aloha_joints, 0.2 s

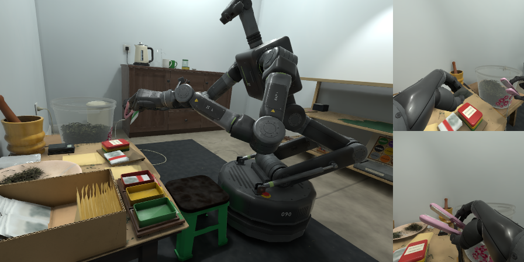R joints 64 25 -44 76 -36 2 117, 760 -52 159, 45 77 -45, 79 -10 61, 36, tips 14 20 124, 24 72 126, 6 70 125, -10 41 61, -22 40 55. L joints 49 41 -25 113 21 -37 64, 681 183 217, 51 -55 -66, -85 -22 -47, 2, tips 16 -39 124, 24 -56 125, 6 -56 125, -10 -41 59, -22 -41 54. Torso joints 21. Base. Camera 538 1031 379, -11 -95 -28, -99 9 8
[0.853, 0.724, -0.431, 1.968, 0.368, -0.644, 1.110, 0.02, 0.016, -0.039, 0.124, 0.024, -0.056, 0.125, 0.006, -0.056, 0.125, -0.010, -0.041, 0.059, -0.022, -0.041, 0.054, 1.109, 0.428, -0.773, 1.334, -0.636, 0.036, 2.046, 0.37, 0.014, 0.020, 0.124, 0.024, 0.072, 0.126, 0.006, 0.070, 0.125, -0.010, 0.041, 0.061, -0.022, 0.040, 0.055, 0.021, 0.000, 0.000, 0.000]

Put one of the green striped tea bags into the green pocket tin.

[0.756, 0.658, -0.342, 2.010, 0.199, -0.789, 1.192, 0.00, 0.016, -0.042, 0.123, 0.023, -0.055, 0.125, 0.006, -0.054, 0.124, -0.010, -0.041, 0.060, -0.021, -0.041, 0.054, 1.059, 0.507, -0.680, 1.339, -0.628, 0.157, 2.061, 0.22, 0.015, 0.025, 0.124, 0.024, 0.070, 0.125, 0.006, 0.068, 0.124, -0.010, 0.041, 0.061, -0.021, 0.040, 0.056, 0.022, 0.000, 0.000, 0.000]
